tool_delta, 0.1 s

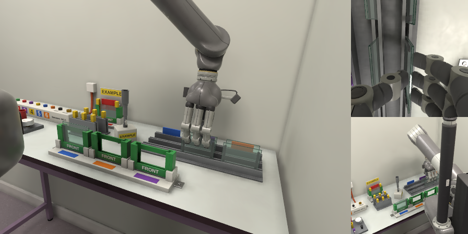R 87 246 582, -5 99 -10, -36 -11 -92, 0, tips 0 -11 175, 30 9 178, 0 9 178, -30 9 177. Camera 328, 2 30 95, 100 -7 0

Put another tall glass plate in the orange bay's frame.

R500501491t500518491i500490496m500490496r500491496
